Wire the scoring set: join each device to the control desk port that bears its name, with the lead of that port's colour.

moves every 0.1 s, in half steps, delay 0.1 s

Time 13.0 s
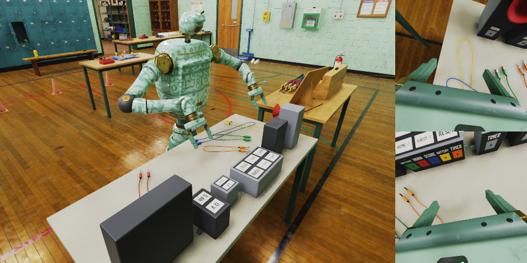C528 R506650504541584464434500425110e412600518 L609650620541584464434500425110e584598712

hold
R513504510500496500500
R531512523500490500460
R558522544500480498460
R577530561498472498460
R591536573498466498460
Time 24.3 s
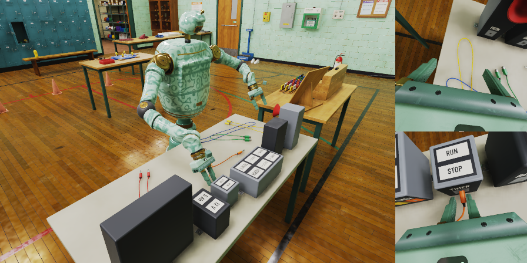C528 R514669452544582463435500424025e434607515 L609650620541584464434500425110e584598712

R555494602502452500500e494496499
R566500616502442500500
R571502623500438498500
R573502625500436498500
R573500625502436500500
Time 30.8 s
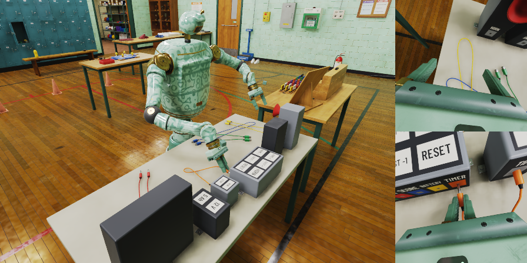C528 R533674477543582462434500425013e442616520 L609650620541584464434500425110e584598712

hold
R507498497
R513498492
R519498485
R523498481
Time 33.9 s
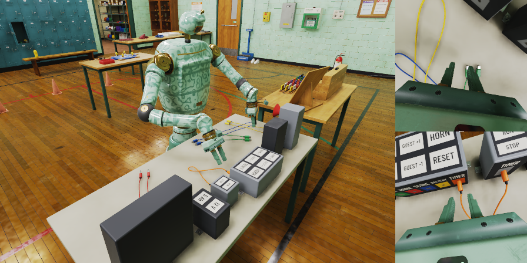C528 R526662483543581461433500425031e434613518 L589669583515599494466500406030e581621660

R416458571 L452538421506478523500
R420460566 L468524448503486517500
R441470551 L488512476501492508500
R462480532
R481492515
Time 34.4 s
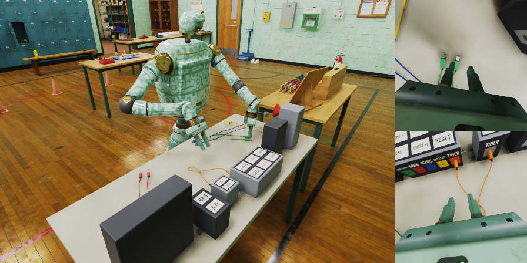C528 R508653498543581461434500425031e413602518 L580677568500600501480501402030e572620638

hold
hold
hold
L507512505500496500488
L515524510500492500500
L516536513500492502500
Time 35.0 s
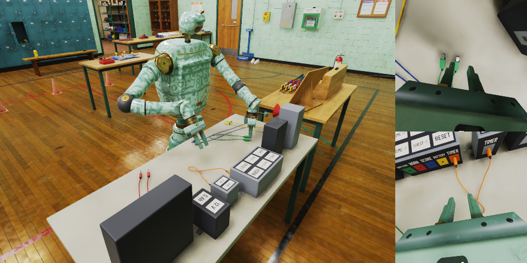C528 R507652500543582462434500425031e411600518 L581677568500600501481501402030e572620639

L513538508498494500500
L507534505498496500500
L502524502
hold
L498504500
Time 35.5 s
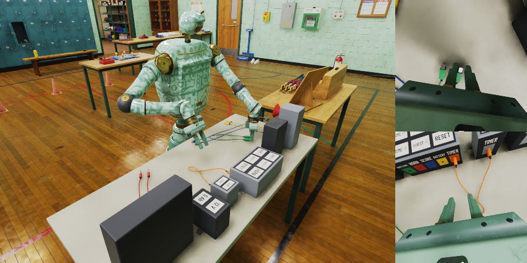C528 R507652500543582462434500425031e411600518 L584686570500600500486500401018e571622640

hold
L500500500500500500482
hold
hold
hold
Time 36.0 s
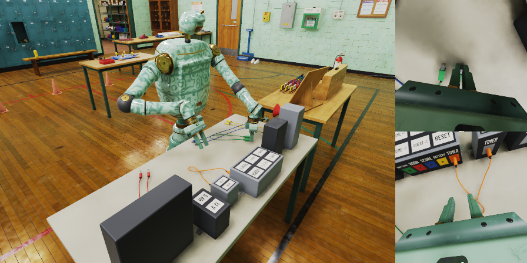C528 R507652500543582462434500425031e411600518 L584687570500600500486500401007e570622640

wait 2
R510500516505500497500 L500490502
R523500536509500493500 L498478502
R540504565517500484500 L494462499496504501500
R556506590524500479500 L487448494487510504500
R566508606528500476500 L468438487470522507500
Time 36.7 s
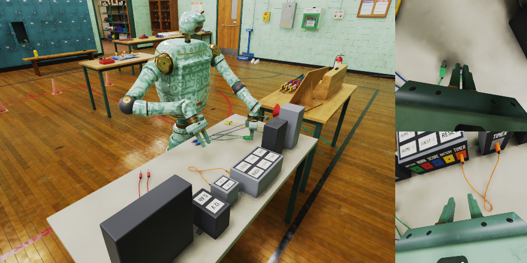C528 R511653507548582467434509425031e413603519 L583683570500600499485499401007e572622641

R571508613530500475500 L451436480455534513500
R569506612529500472500e536560530 L437448476446542520500
R569506614529500472500 L432460471443546525500
R569508612528500474500 L432468471445548530500
R569508610530500475500 L438468472448544532500
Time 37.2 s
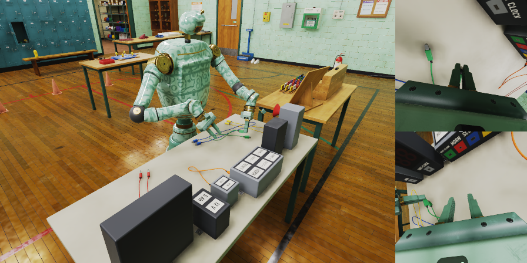C528 R529655535566574487440542432031e422619527 L570669564481591464460459418007e573627654

R566508608528500474500 L453474480459534526500
R561506599526500476500 L468480487473522518500
R546504576519500481500 L483488493
R531502549512500488500 L494496497497504504500
R513502522
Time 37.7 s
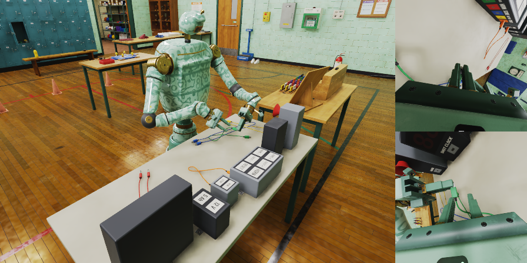C528 R545657560580560503451568445031e432635542 L560663559454571447453430447007e569631657

R503500507502500498500 L500500500500500500500
hold
hold
hold
R511500494
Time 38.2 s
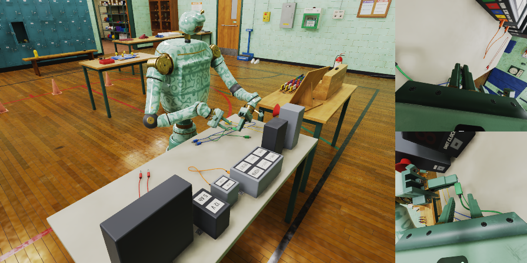C528 R547658563581558505453571447031e433636545 L560663559453571447453429447007e569630657

R524502490
R534506491
R533512493e531498495
R529514499
R518512501
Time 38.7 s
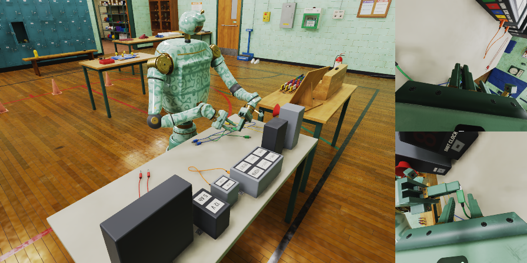C528 R554659561581558505453571447031e439636544 L560663559453571447453429447007e569630657

R508508501
hold
hold
R500498500500498500470
hold
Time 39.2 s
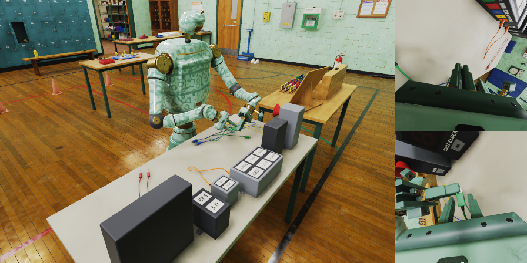C528 R556661562581558505453571447031e441636544 L560663559453571447453429447007e569630657

hold
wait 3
L500500502500500500517
hold
hold
hold
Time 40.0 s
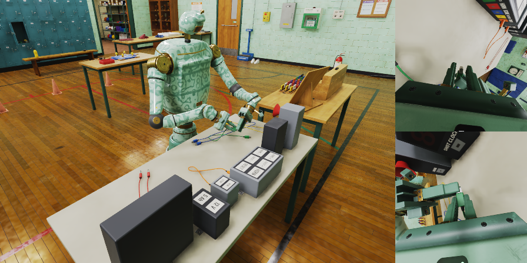C528 R556661561581558506453571447015e441636544 L560663559453571447453429447024e569630657

L502496502
L507488505
L520478515500500498500
L536468528501498496500
R506502499496500501500 L553468549504494486506
R517504495491500509500 L566474569508490475500
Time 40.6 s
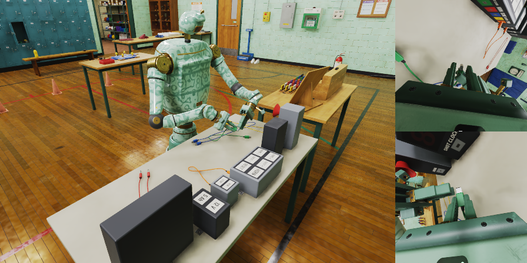C528 R556661561581558506453571447015e441636544 L564659562455572447453430446024e572628660

R537512486479500519500 L575484585510486465500e530480578
R559520475465500531500 L582492596511484459500e523480585
R576526468455500539500 L585494601514482454500e518476590
R585526463450500545500 L587494603512484451500e514470589
R583526461450500545500 L588494605512486449500e508468590
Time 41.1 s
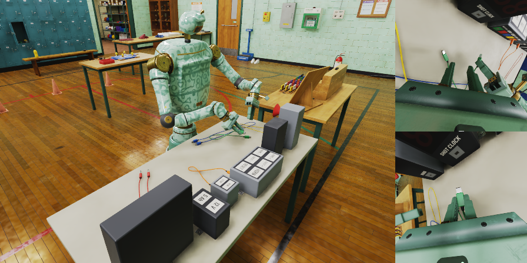C528 R568665556568573491441546433015e461635546 L583655584486586450441453434030e580623680

R579528462453500539500 L588496607512488449500e502466591
R566532466465500531500 L587496603510490449500e494464590
R549534471479500519500 L581494598510494451500
R530530478491500509500 L568494582509496459500
R517524484496500501500 L547496558507498471500
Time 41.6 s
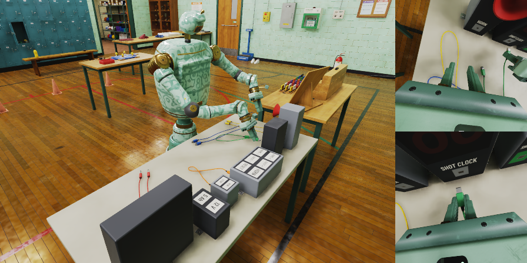C528 R587673547543583464434502425015e492624555 L606653611530586459434488426030e579613704

R508514489 L527498535503498482500
hold
hold
hold
hold
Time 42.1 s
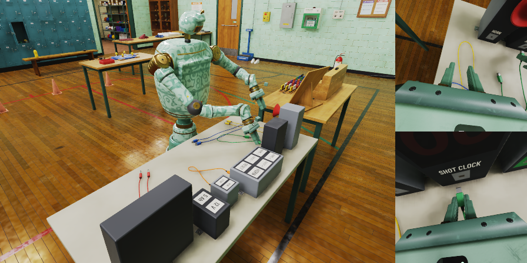C528 R589677545542582462434500425015e495622556 L613652619543582462434500425030e578609711

hold
R501498494
R500496486502500502500
R503496478
R506494475504500503500
R512496476
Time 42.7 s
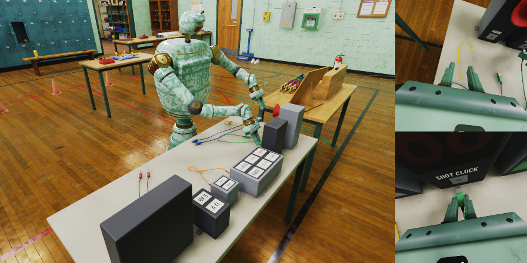C528 R590676542542583463434500425015e495621555 L613652619543582462434500425030e578609711

R515498480
R514498486
R509498491
R505500495
R505500495
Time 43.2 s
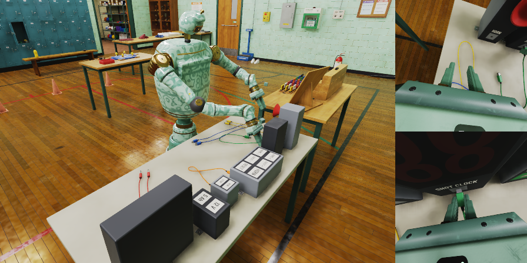C528 R592676538541584464434500425015e499617555 L612652619543582462434500425030e578609711

hold
hold
hold
R505500495
R507502493
R512502488
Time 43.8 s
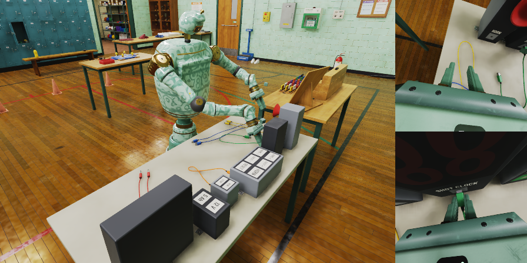C528 R593676538541584464434500425015e499616555 L612652619543582462434500425030e578609711

R517502482
R519502481
R517502484
hold
R515502484 L505502497
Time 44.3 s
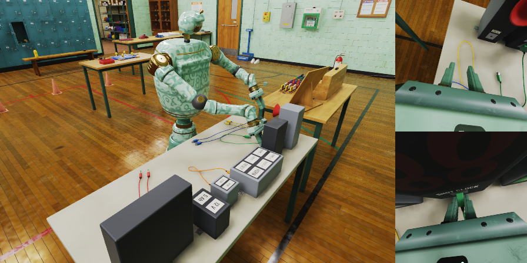C528 R594676537540584464433500426015e502614557 L612652620543582462434500425030e578609711

hold
hold
R510502489
R505500493
R502500498
R497498504
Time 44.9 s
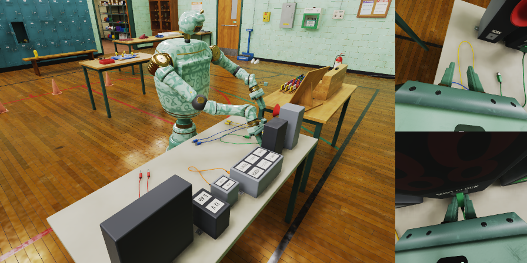C528 R594676537540584464433500426015e501615556 L613652619543582462434500425030e578609711

hold
hold
hold
hold
hold
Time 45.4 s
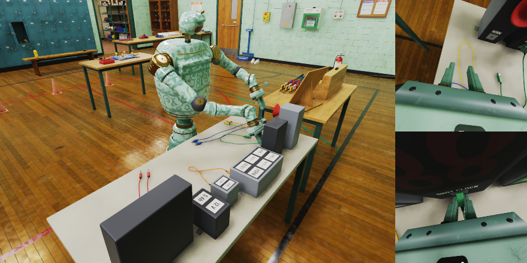C528 R594676537541584464434500425015e500616556 L613652619543582462434500425030e578609711

R497498504500500500510 L491506491504496503500
R497496504 L480516474507494507500
R495492505 L463528452512488516500
R493486505 L448538431519484523500
R483474503 L438544417522482528500
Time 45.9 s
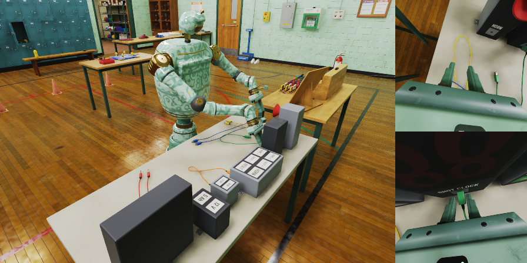C528 R593675538541584464434500425025e500616555 L607657612538588470439499421030e578615703

R471462501500500500505e466518470 L431548410522480530500
R447462489e446528457 L429548410519480531500
R423468473e423536449 L431548412519480533500
R402474456e406538444 L434546417517480531500
R391478448498500500500e395532445 L439542425514482529500
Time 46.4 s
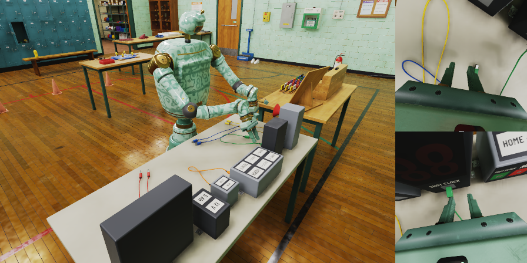C528 R581666535541583464434500425030e488622547 L590670589514599492455500411030e575627667

R385480445e389524446 L452532444511486522500
R385480447e389512450 L469520465506492515500
R385480445500502500500e388502454 L486510484
R383480445e384490455 L497502495500498502500
R383480445
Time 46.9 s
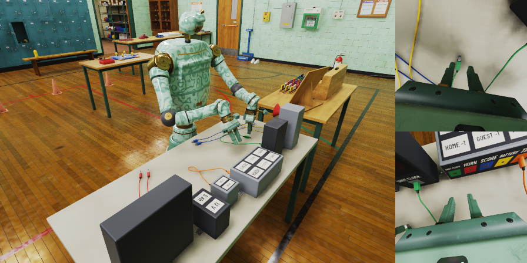C528 R551660521542583463434500425030e460627533 L581677578500600500463500407030e570627649

R385480445500500500500
R383480445
R385480445
R389480446
R396482451
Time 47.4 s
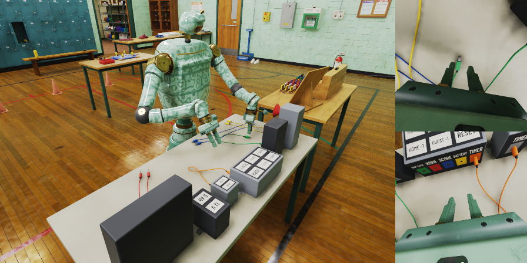C528 R521655507543582462434500425030e429618524 L582677578500600500464500407030e570627649

R421486463500500500500
R449490476
R478494488
R492498497
hold
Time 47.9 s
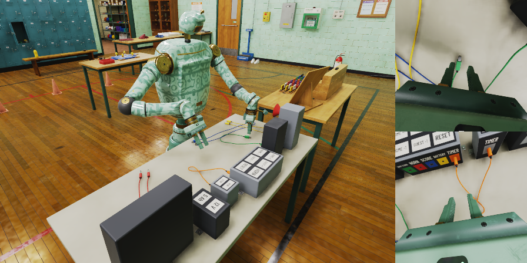C528 R507652500543582462434500425030e411604521 L582677579500600500464500407030e570627649

hold
L508514501500496500488
L516528503500492500500
L516540503500492500500
L512542502500492500500
L506534501
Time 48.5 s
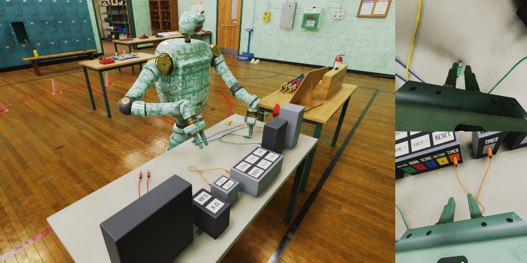C528 R507652500543582462434500425030e411604521 L584682579500600500467500405018e569628649

L502522500
L500512500
hold
hold
hold
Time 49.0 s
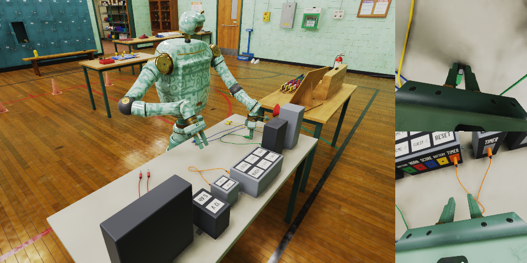C528 R507652500543582462434500425030e411604521 L585687579500600500469501405018e568628648

L500498500500500500482
hold
hold
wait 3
R510500516503500496500 L500492500
R521500534508502491500 L500482500498500502500
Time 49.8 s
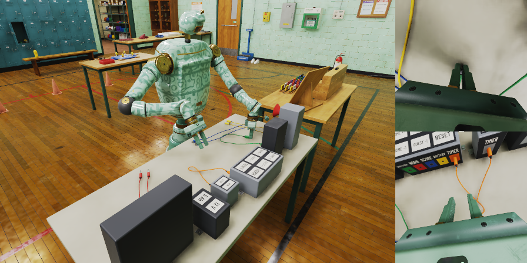C528 R507652500543582462434500425030e411604521 L585687579500600501469501405007e568628648

R539500561517502484500 L496464497493502503500
R555500584524500479500 L487448492489506504500
R567502602528500476500e531548519 L467436477476516510500
R570502608528500474500 L447434463461524518500
R572500609529500472500 L433446453449530526500
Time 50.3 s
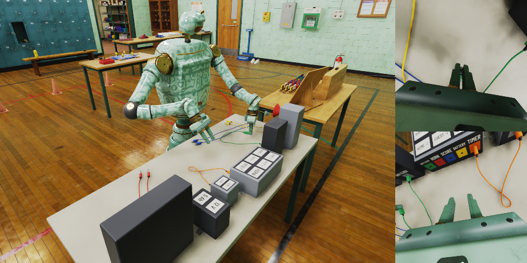C528 R518653517554580475435521427030e416613524 L582677576496600491465490407007e570628651

R571502611529500472500 L426458446444534532500
R571502611531500473500 L424464443444534536500
R572502609530500475500 L430468446448532534500
R568500604528498474500 L448472459459524528500
R561500597526500476500 L466480474475514518500
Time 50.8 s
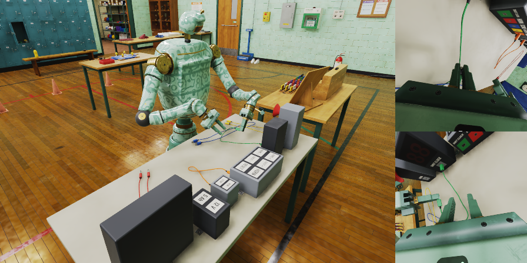C528 R537654545572569495444554438030e427629536 L564666562463580453451441436007e564633656

R547502574519500481500 L482490489488508510500e487508494
R531500548512500488500 L492496497
R513500522
R503498507502500498500
hold
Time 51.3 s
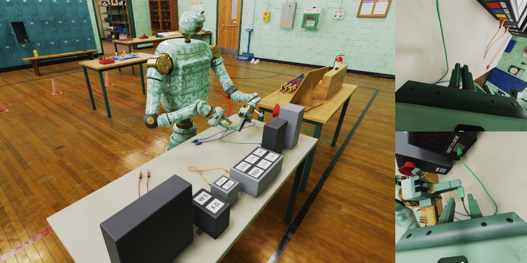C528 R548654561581558505453570447030e433638548 L559663559453571447453429447007e562634655

hold
R500500500
hold
hold
R510508500
R520518501
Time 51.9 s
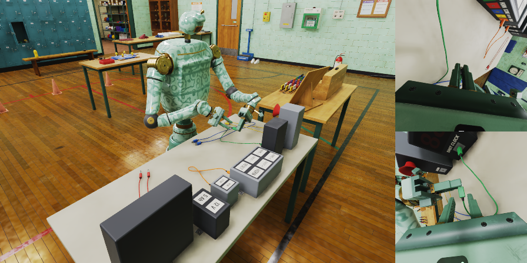C528 R548654561581558505453571447030e433638548 L559663559453571447453429447007e562634655

R528524502
R532526503
R528522502
R520514501
hold
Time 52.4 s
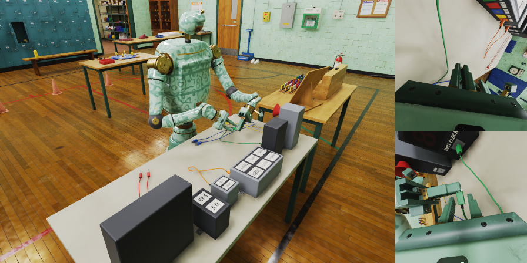C528 R555660562581558505453571447030e439639550 L559663559453571447453429447007e562634655

R502500500
hold
R500500502500500500470
hold
hold
hold
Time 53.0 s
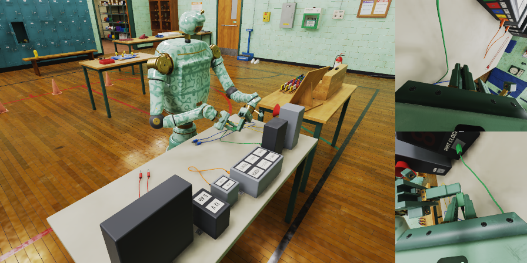C528 R556661562581558505453571447015e440639550 L559663559453571447453429447007e562634655

hold
hold
L500498500500500500517
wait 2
R500498500
L504496503
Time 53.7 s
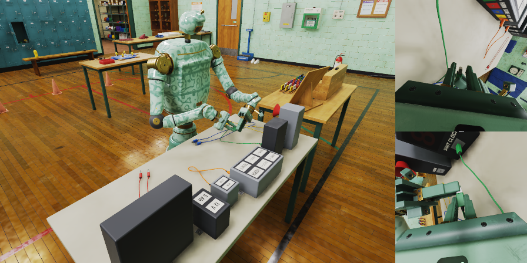C528 R556661562581558505453570447015e440639550 L559663559453571447453429447024e562634654

L509490508
L519480517500498498500
L534470530501498494500
R501502492495500503500 L551468547504494486506
R504506476491500509500 L566474567508488477500e533488558
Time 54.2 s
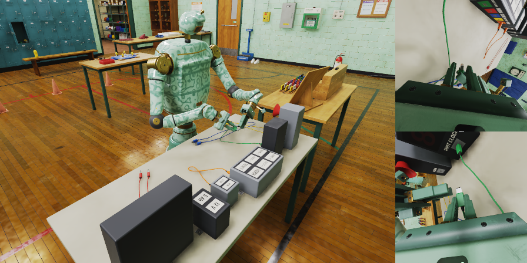C528 R556661562581558505453570447015e440639550 L565658563456573447452431446024e565633657

R508512451479498519500 L577484585510486465500e528488575
R511520421467498531500 L582490596511484459500e523486585
R515528397455500539500 L585494601512484453500e520484588
R517532383448500544500 L587496603512484451500e514482589
R519532383450500545500 L588496605512486451500e506480588
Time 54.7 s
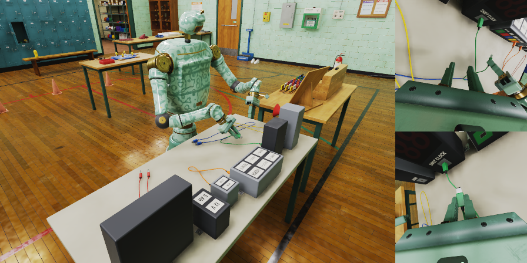C528 R559666543565575487440541431015e450636543 L585655587491586451440456434030e572630677

R519530394455500539500 L588494605512488449500e498478591
R520534414465500531500 L586494605510490449500e492476590
R520536438479500519500 L583494600510492449500
R518530462491500509500 L570494584509496457500
R515522482 L549496559507498471500
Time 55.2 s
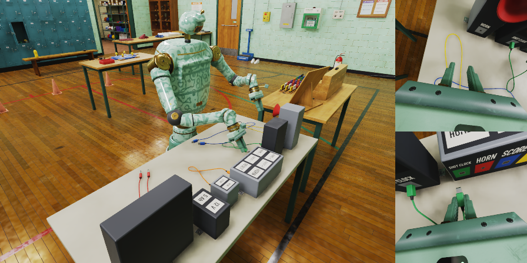C528 R564675520543583463434501425015e468629539 L608653613533585460434491426030e571624701

R509514493 L527498535505498483500
hold
hold
hold
hold
hold
